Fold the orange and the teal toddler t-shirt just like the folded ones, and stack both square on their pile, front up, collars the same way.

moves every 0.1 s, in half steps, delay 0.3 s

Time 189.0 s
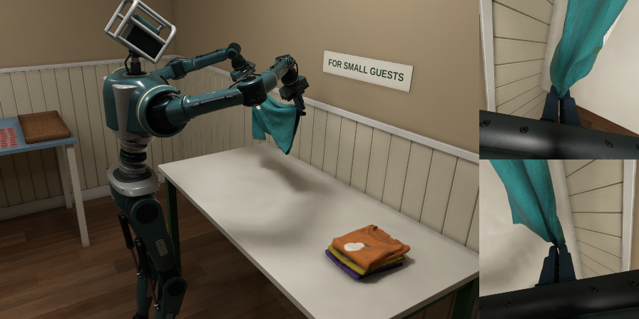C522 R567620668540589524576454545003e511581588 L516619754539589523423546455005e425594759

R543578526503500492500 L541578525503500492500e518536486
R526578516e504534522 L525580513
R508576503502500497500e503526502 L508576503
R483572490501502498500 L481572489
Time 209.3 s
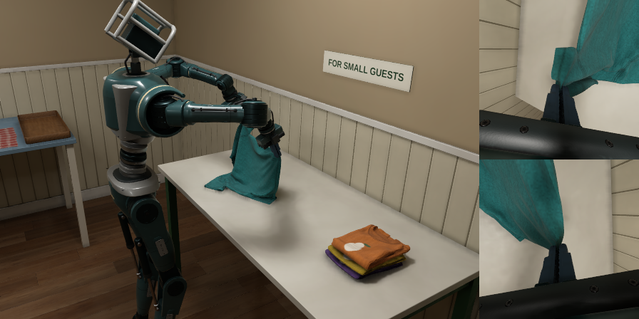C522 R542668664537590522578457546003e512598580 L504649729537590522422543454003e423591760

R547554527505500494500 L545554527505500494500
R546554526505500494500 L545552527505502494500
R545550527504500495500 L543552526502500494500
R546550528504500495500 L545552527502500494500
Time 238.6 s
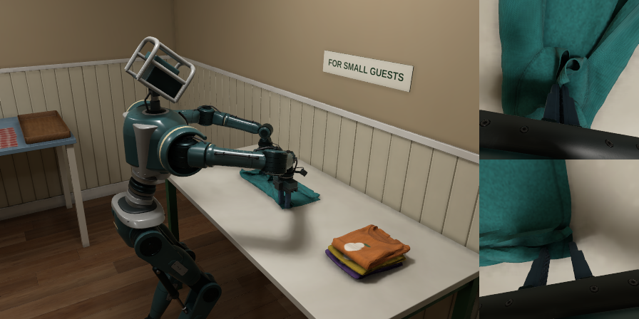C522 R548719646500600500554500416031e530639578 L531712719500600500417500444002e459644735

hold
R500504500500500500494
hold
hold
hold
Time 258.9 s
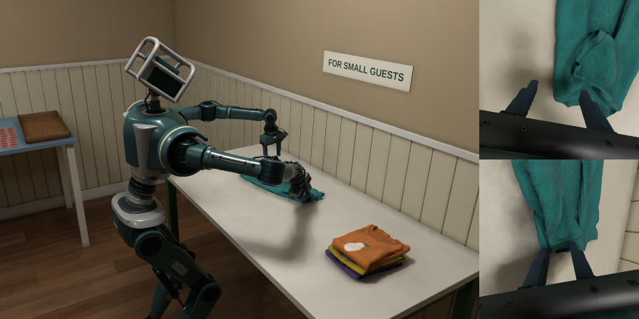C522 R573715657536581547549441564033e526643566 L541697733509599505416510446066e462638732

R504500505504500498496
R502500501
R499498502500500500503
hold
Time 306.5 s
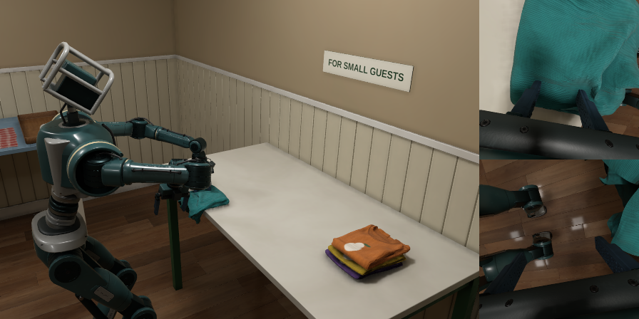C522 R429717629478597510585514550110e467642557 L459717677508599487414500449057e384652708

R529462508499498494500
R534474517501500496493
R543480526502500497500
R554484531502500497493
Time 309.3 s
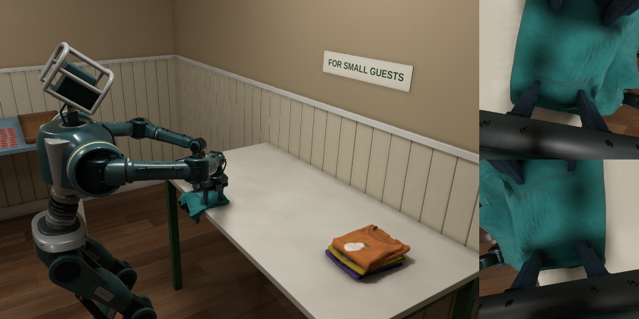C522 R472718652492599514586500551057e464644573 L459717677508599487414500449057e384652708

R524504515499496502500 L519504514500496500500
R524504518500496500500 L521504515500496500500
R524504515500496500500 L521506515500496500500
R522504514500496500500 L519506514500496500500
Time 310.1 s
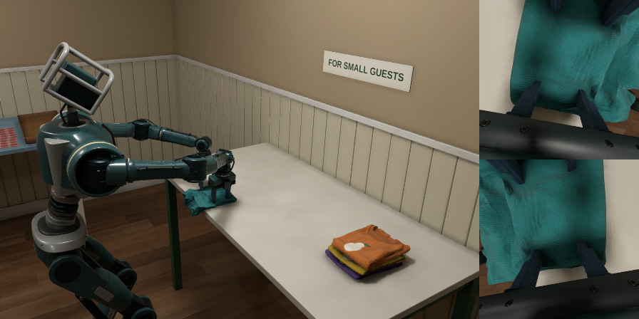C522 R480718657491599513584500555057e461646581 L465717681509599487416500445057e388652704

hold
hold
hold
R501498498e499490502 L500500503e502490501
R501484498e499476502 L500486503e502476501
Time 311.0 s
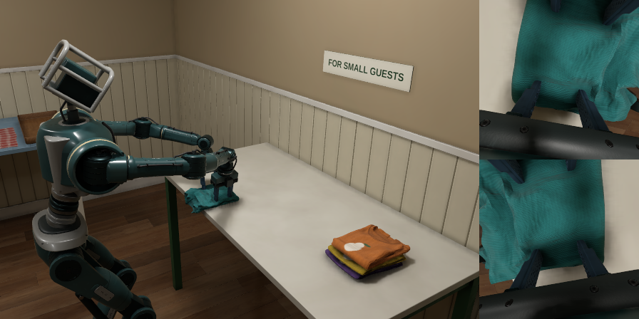C522 R482715659491599513583500556057e461644583 L467714683509599487417500444057e389650703

R500476500e499474502 L500478500e503476500
hold
hold
hold
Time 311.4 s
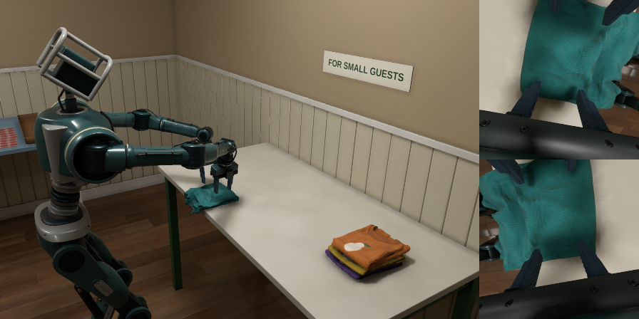C522 R482706659491599513583500556057e460635583 L467705683509599487417500444057e389640703

hold
hold
B497500500
B486501501
B472501501
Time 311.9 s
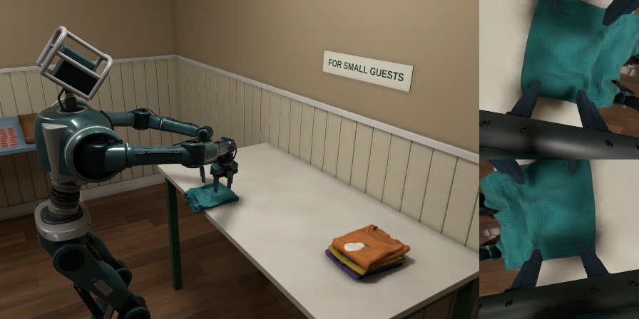C522 R482706659491599513583500556057e460634583 L467705683509599487417500444057e389639703

R496496499 B463501502
L497496498 B466501502
B480501501
hold
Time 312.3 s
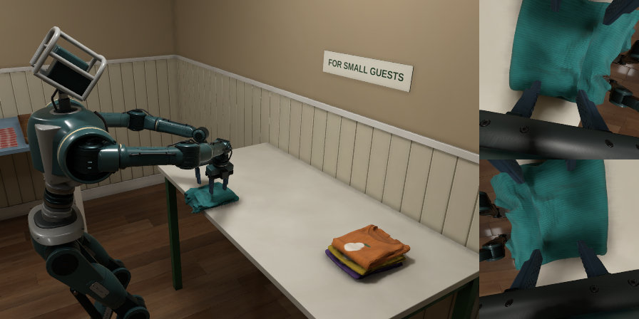C522 R477706656491599513583501556057e455634581 L462705681509599487417500444057e384639700

hold
hold
hold
hold
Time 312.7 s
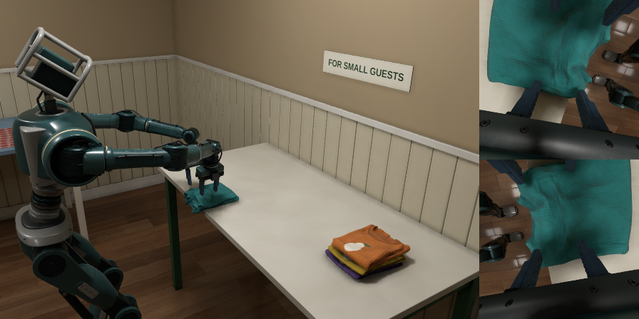C522 R468706652491599513583500556057e447634577 L453705676509599487417500444057e375639696

hold
R495496494505502494503 L495496496505502494503
R487490488509502487508 L485490489508502486508
R478486482514502481500 L477486484511504478500
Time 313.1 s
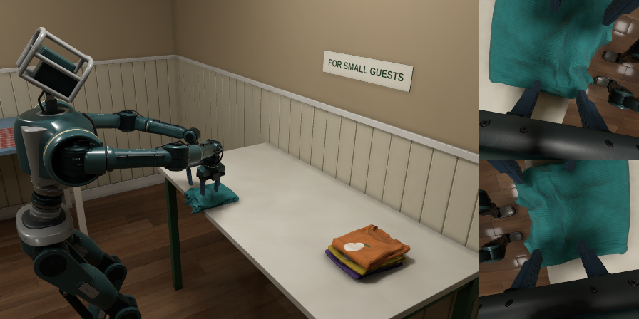C522 R468706652491599513583500556057e447634577 L453705676509599487417500444057e375639696

R471484479518504476505 L475486480513504472505
R469486478520504475500 L474488478513504472500
R468488479520504475504 L472488477513506472504
R468492479519504477500 L471492479513506472500
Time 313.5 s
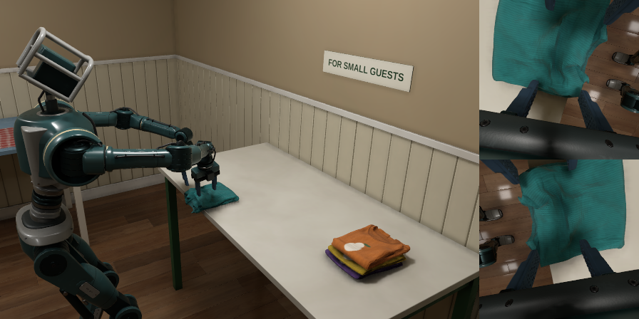C522 R465704649503598521583486554069e450631568 L450703674521597493417515446069e370638702

R470494481519502477503e504488464 L470494481514506471503
R470496481519502474500 L470496481515504472500
R468498482519500474500 L470498481514502473500
R468502482519500474500 L470502481514502473500e476518510
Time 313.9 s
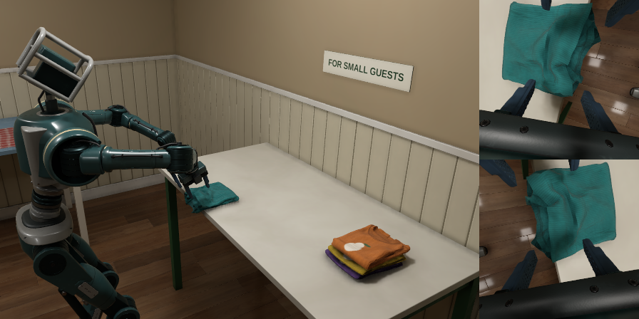C522 R458701645522591536579462548077e453627555 L443700669542591502421538452077e361637709

R470504481517500473504 L468504479514502471504e478522506
R470506481517498473500 L468506482514502471500e479530502
R470508483517498473503 L468508482515502472503
R473508486518498471500 L473508483517502470500
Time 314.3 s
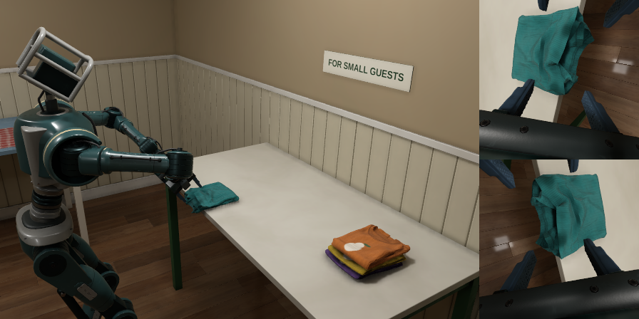C522 R452701641537580547571443542077e454629549 L437700665558581510429556458077e354640712

R478508486520498472500 L478510486515502472500
R481512489517500473500 L481512489515502472500
R484516491515500472500 L484514488517500470500
R486520492518500471500 L485520489517500470500
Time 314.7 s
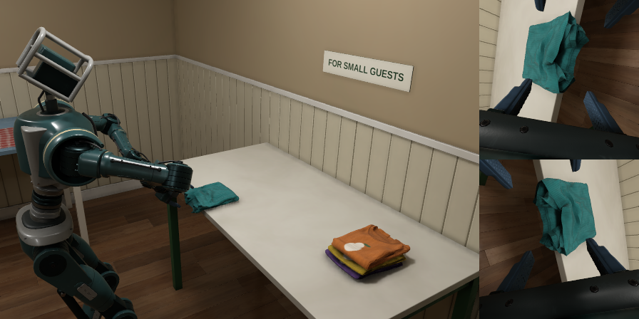C522 R444703636552562558555423533084e452638546 L430702661576562518445577468084e349648712

R487524491518500471504e482550512 L487524491515500472504
R489526495515500472500e482546519 L489526492515500472500
R492528497515500472500e477548518 L492528494518500471500
R500534500517500470500 L498532499518500471500
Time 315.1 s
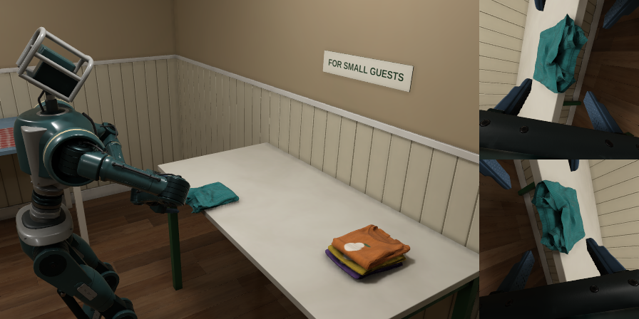C522 R441706634562544565539411523084e449650545 L426705659587544524461589477084e346658709

R508534503517500473500e471552509 L506532502515502472500
R511530508514500478500e472548502 L511530505514502478500
R514522508509500484500e478534504 L513524507509500484500
R508512503504500491500 L509512504504500491500
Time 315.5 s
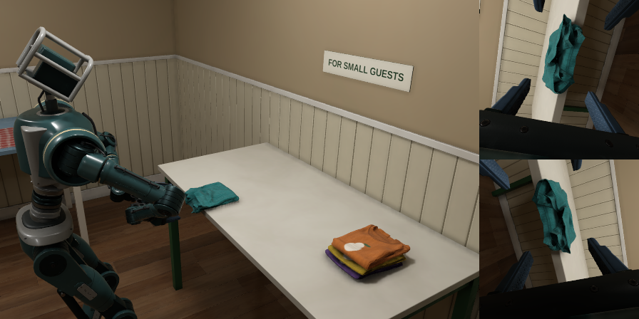C522 R439714634570518569516402510088e444660549 L425713658594518528484598490088e345667703

R502504501
hold
hold
hold
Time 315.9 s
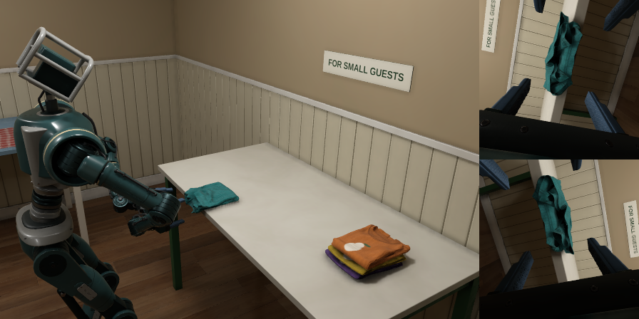C522 R441718635571507570506400504088e440668550 L427717659596506528494600496088e346672699

hold
L500500503
hold
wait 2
R508502506500500500504 L508502506500500500504
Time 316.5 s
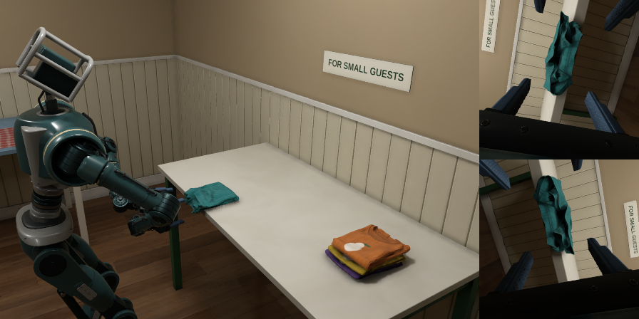C522 R441718635571507570506400504088e440668550 L427717659596507528494600496088e346672699

R519506511500500500510 L518504513500500500510
R529506518 L527506517
R532506523 L533506519e518490498
R535504523 L536502521
R536500521 L538500522
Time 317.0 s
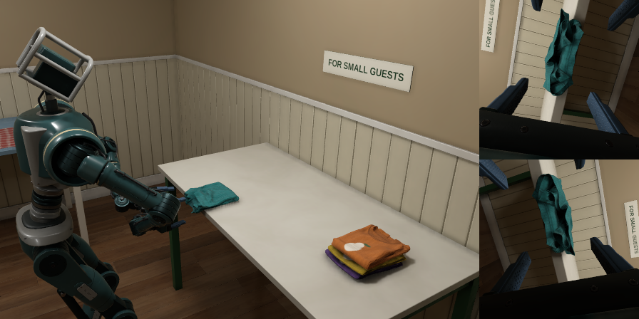C522 R443718636571507570506400504098e440668551 L429717661596507529494600496098e347672699

R536498521 L536502521
R536500521e506490516 L536500521
R530502517 L530500517
R521500512 L521500512502500501500
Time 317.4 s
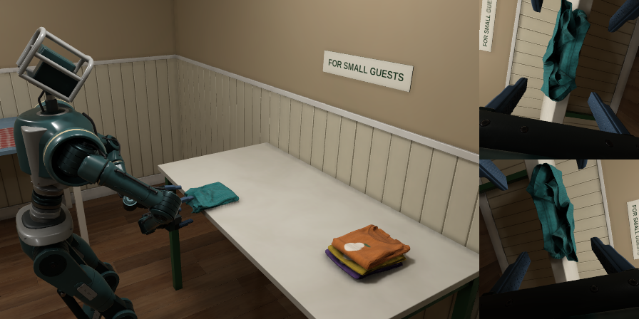C522 R451719641571507570506400504098e440667553 L437718665596507528494600496098e350670699

R511500505 L510500507
R504500501
R500500500
L500500500
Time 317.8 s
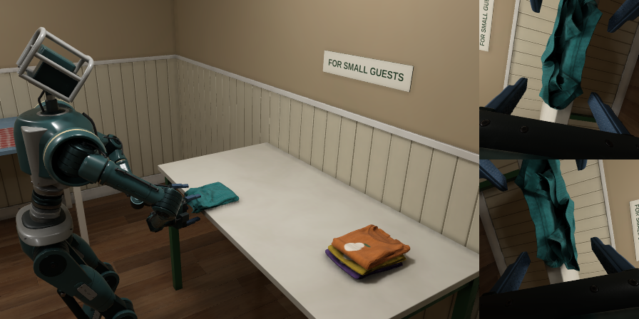C522 R458719645571507570506400504098e441665555 L444718669596507528494600496098e352669698

hold
hold
R500500500500500500489 L500500500500500500489
L500498500
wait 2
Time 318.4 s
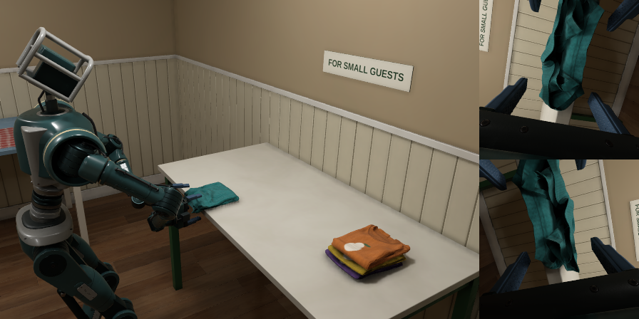C522 R458719645571507570506400504098e441665555 L444718669596507529494600497098e352669698

R500500500500500500487 L500500500500500500487
hold
R500498500
hold
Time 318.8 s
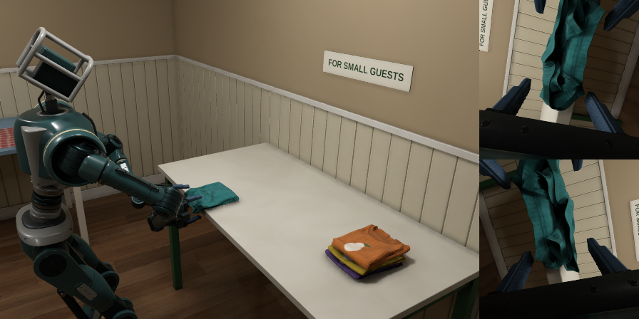C522 R458719645571507570506400504087e441665555 L444718669596507529494600497087e352669699

hold
R500500500500500500488 L500500500500500500488
L500498500
hold
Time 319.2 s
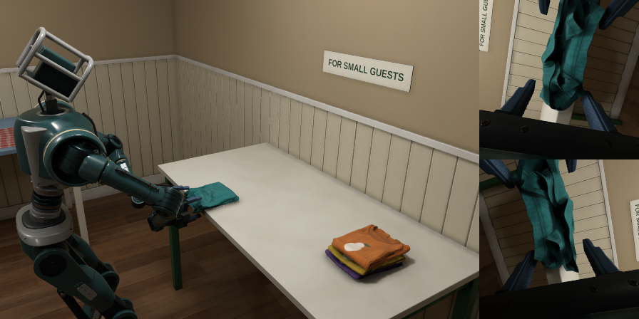C522 R458719645571507570506400504074e441665555 L444718669596507529494600497074e352669699

hold
R500500500500500500488 L500500500500500500488
R500498500
L500498500
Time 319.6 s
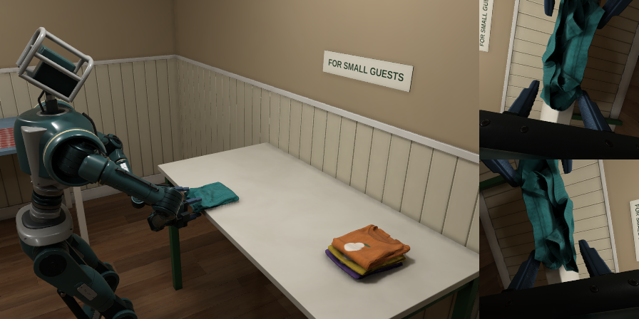C522 R458719645571507570506400504062e441665555 L444718669596507528494600496062e352668699

hold
hold
hold
R500500500500500500487 L500500500500500500487
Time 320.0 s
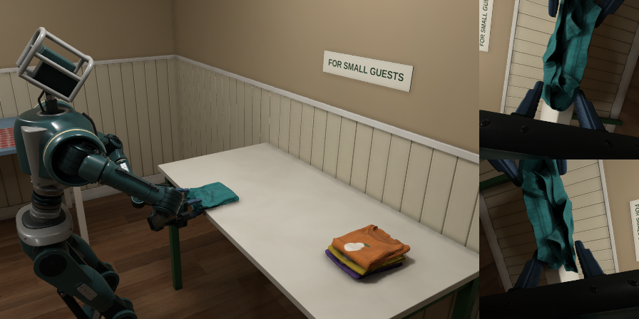C522 R458718645571507570506400504050e441665555 L444718669596507528494600496050e352668699

hold
hold
hold
hold
hold
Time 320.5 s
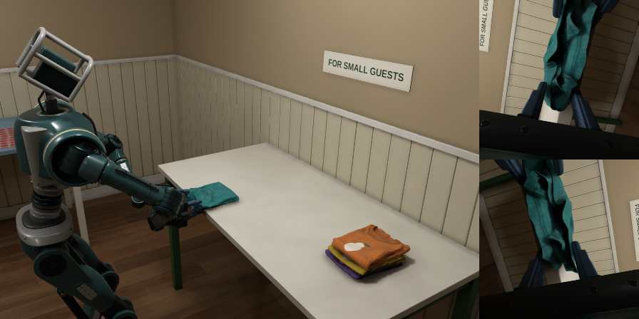C522 R458718645571507570506400504037e441665555 L444717669596507528494600496037e352668699

R500498500500500500490 L500500500500500500490
R500498500500500500490 L500498500500500500490
R500498500500500500490 L500498500500500500490
hold
hold
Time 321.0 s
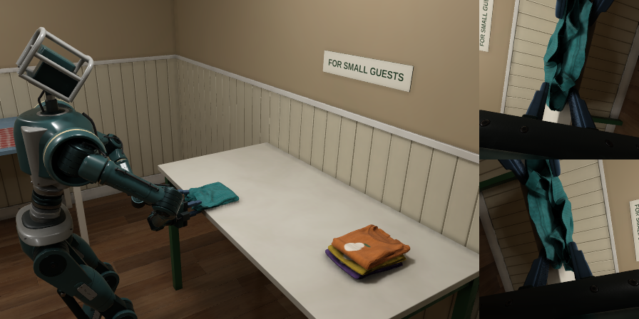C522 R458718645571507570506400504031e441665555 L444717669596507528494600496032e352668699

hold
R500500500500500500503
hold
R500500500500500500490 L500500500500500500490
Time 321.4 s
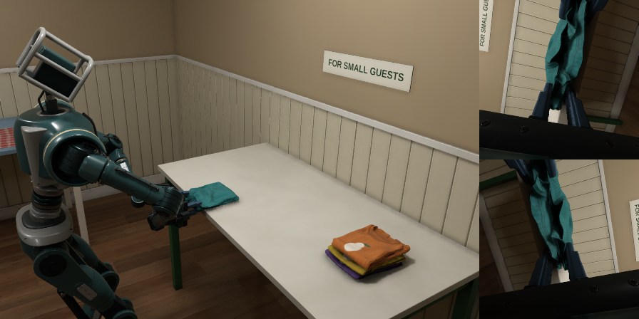C522 R458718645571507570506400504021e441665555 L444717669596507528494600496023e352668699

hold
hold
R500500500500500500497 L500498500500500500497
L500498500500500500494
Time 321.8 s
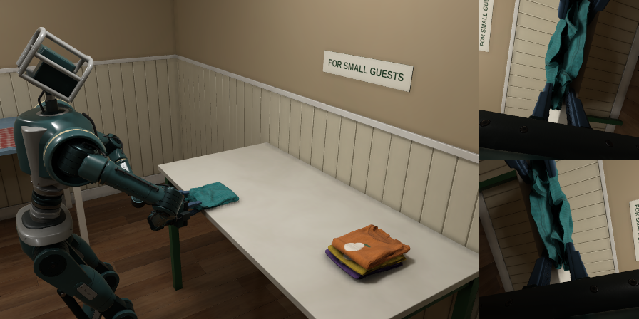C522 R458718645571507570506400504024e441665555 L444717669596507528494600496022e352668699

hold
L500500500500500500506
hold
hold
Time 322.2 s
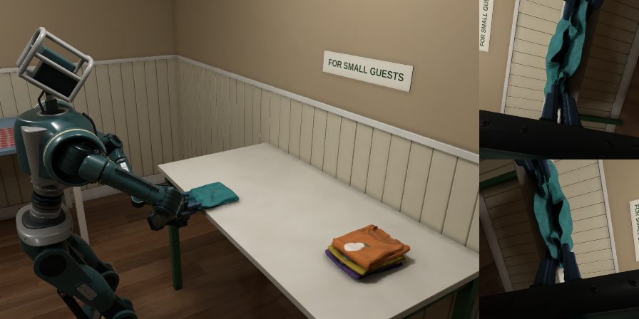C522 R458718645571507570506400504012e441665555 L444717669596507529494600496006e352668699

hold
R500500500500500500494 L500500500500500500494
R500498500500500500494 L500500500500500500494
hold
hold
